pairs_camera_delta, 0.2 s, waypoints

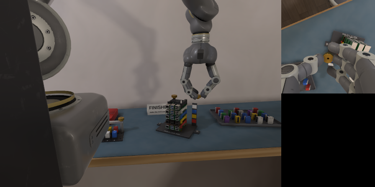R 214 -6 584, 4 97 22, -93 -5 37, 18, tips 0 -21 175, 30 8 176, 0 19 180, -30 8 176. Base. Camera 310, -4 -97 -23

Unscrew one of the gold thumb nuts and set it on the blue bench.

position x=+31 y=+20 z=-6 rotation rx=+1.0 ry=+25.4 rz=+5.4 grip=-15 thumb thumb_x=+0 thumb_y=+7 thumb_z=-2 index index_x=+0 index_y=+0 index_z=+0 middle middle_x=+0 middle_y=-13 middle_z=-4 ring ring_x=+0 ring_y=+0 ring_z=+0 | base forward=+0 left=+0 turn_left=+0.0
